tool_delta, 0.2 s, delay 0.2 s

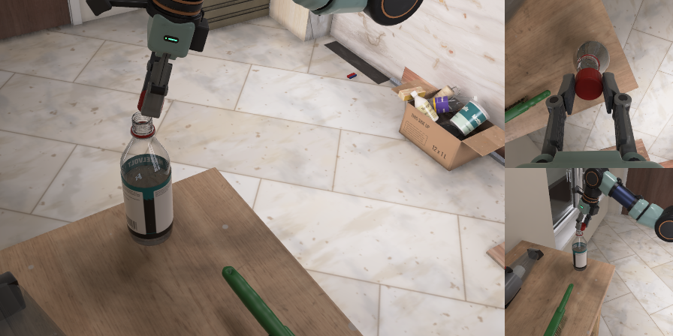R -108 477 656, -25 96 -11, -14 7 99, 33. Camera 750, 4 67 74, 100 -7 0

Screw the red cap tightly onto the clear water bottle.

R506498507500500500490
